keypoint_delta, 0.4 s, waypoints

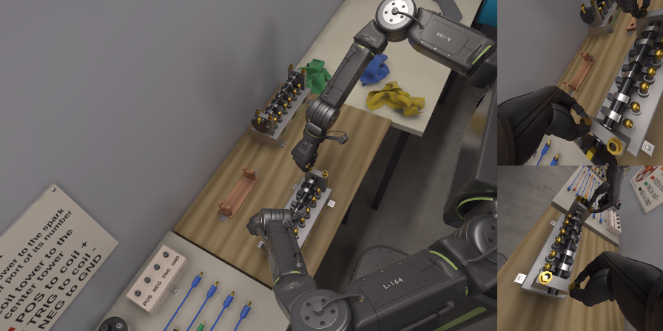R 93 952 613, 17 98 14, -75 22 -62, 1, tips 13 29 104, 14 49 105, 5 37 54, -8 34 49, -18 33 44. L -41 952 395, 12 98 -18, 57 -21 -80, 1, tips 11 -29 105, 17 -48 105, 5 -37 56, -8 -35 49, -18 -34 45. Base. Camera 1108, -8 83 55, 99 10 0

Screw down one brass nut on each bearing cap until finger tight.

R494500522511502444511500475t504527488i503476488m500501498r499501499l500501499 L521501505446501494476499492t506473488i500521490m500499498r500499499l500500499
